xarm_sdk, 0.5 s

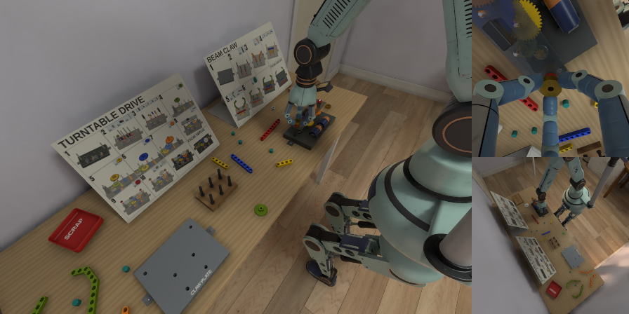R 351 -33 819, 0 0 -100, -41 91 0, 20, tips 0 -18 145, 17 9 146, -15 8 145. Base. Camera 95 562 1355, 46 -46 -76, -76 -65 -6
arm.set_servo_cartesian([351.3, -32.8, 818.5, 179.8, 0.3, -155.5])
arm.set_gripper_position(120)
arm.move_thumb(0.0, -18.0, 145.4)
arm.move_index(16.6, 8.7, 145.7)
arm.move_middle(-15.1, 8.4, 145.3)
base.move(0.0, 0.0, 0.0)

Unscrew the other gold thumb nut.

arm.set_servo_cartesian([351.3, -32.5, 819.1, 180.1, 0.2, -110.2])
arm.set_gripper_position(32)
arm.move_thumb(0.0, -9.3, 141.3)
arm.move_index(3.0, 1.1, 138.6)
arm.move_middle(-0.7, 4.7, 138.3)
base.move(-0.1, 0.0, 0.0)
